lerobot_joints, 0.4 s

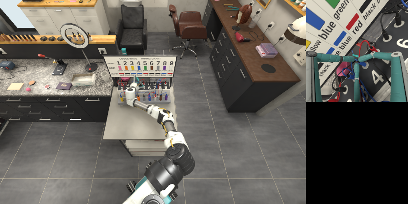R joints 44 32 -50 58 -13 -65 -104, 795 -538 1028, 56 -69 -45, -46 19 -86, 13, tips 0 -13 168, 10 6 168, -11 6 168. Torso joints 532. Base. Head -42 57. Camera 27 -54 2043, 40 -35 -85, -66 -75 0
{"j1.pos": 44.1, "j2.pos": 31.5, "j3.pos": -50.0, "j4.pos": 57.8, "j5.pos": -13.3, "j6.pos": -64.8, "j7.pos": -103.9, "grip.pos": 7, "thumb_x.pos": 0.0, "thumb_y.pos": -13.3, "thumb_z.pos": 168.2, "index_x.pos": 10.1, "index_y.pos": 5.8, "index_z.pos": 167.7, "middle_x.pos": -11.5, "middle_y.pos": 6.4, "middle_z.pos": 168.2, "t1.pos": 532.5, "forward.pos": 0.0, "left.pos": 0.0, "turn_left.pos": 0.0, "pan.pos": -41.5, "tilt.pos": 57.5}

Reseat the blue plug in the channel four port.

{"j1.pos": 44.2, "j2.pos": 31.4, "j3.pos": -50.2, "j4.pos": 57.4, "j5.pos": -13.5, "j6.pos": -64.7, "j7.pos": -103.7, "grip.pos": 0, "thumb_x.pos": 0.0, "thumb_y.pos": -2.4, "thumb_z.pos": 161.9, "index_x.pos": -1.0, "index_y.pos": -1.2, "index_z.pos": 161.3, "middle_x.pos": 0.5, "middle_y.pos": 0.0, "middle_z.pos": 161.7, "t1.pos": 532.4, "forward.pos": 0.1, "left.pos": 0.0, "turn_left.pos": 0.0, "pan.pos": -41.4, "tilt.pos": 57.5}
